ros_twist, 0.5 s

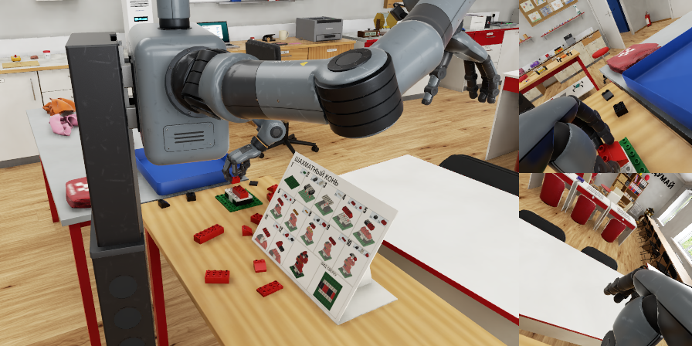R 552 -243 534, 1 0 -100, 100 0 1, 96, tips 17 -13 122, 29 106 123, 6 107 125, -18 107 121. L 287 476 86, -14 15 -98, 99 11 -12, 22, tips 16 -27 123, 25 -64 124, 6 -68 125, -14 -43 56. Base. Camera -75 -977 760, 27 87 -40, 96 -30 0

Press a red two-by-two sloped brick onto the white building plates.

right_twist: {linear: {x: 0.000, y: 0.000, z: 0.000}, angular: {x: 0.00, y: 0.00, z: 0.00}}
right_gripper: {position: 0.096}
right_thumb: {thumb_x: 0.000, thumb_y: 0.000, thumb_z: 0.000}
right_index: {index_x: 0.000, index_y: 0.000, index_z: 0.000}
right_middle: {middle_x: 0.000, middle_y: 0.000, middle_z: 0.000}
right_ring: {ring_x: 0.000, ring_y: 0.000, ring_z: 0.000}
left_twist: {linear: {x: 0.000, y: -0.002, z: -0.040}, angular: {x: -0.02, y: 0.00, z: 0.00}}
left_gripper: {position: 0.008}
left_thumb: {thumb_x: 0.000, thumb_y: 0.000, thumb_z: 0.000}
left_index: {index_x: 0.000, index_y: 0.000, index_z: 0.000}
left_middle: {middle_x: 0.000, middle_y: 0.002, middle_z: -0.002}
left_ring: {ring_x: 0.000, ring_y: 0.000, ring_z: 0.000}
cmd_vel: {linear: {x: 0.000, y: 0.000}, angular: {z: 0.000}}
